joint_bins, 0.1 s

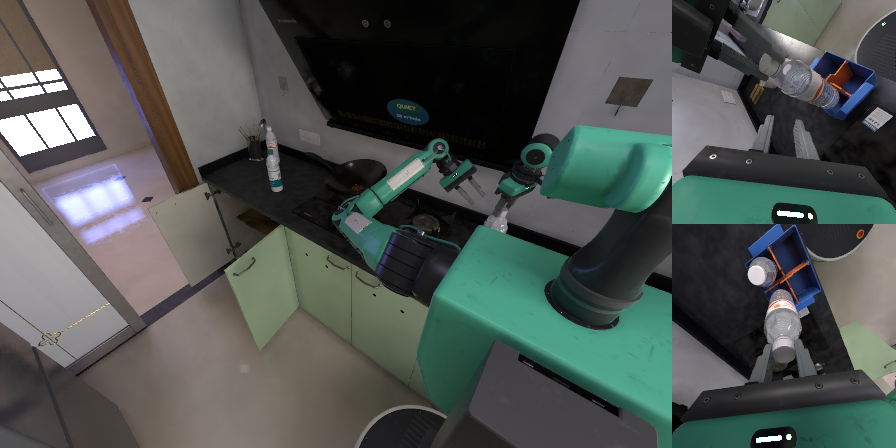R joints 103 1 -88 86 99 -85 17, 528 163 1165, 6 14 -99, -93 36 0, 30. L joints 48 51 -27 100 -69 87 -117, 580 250 1151, 2 -80 -60, -38 55 -75, 30. Torso joints 701. Base. Camera -317 104 1687, 59 51 -63, 63 -77 -3

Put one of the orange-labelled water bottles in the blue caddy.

126 128 127 130 126 129 130 0 128 128 128 128 128 128 128 69 128 128 128 128
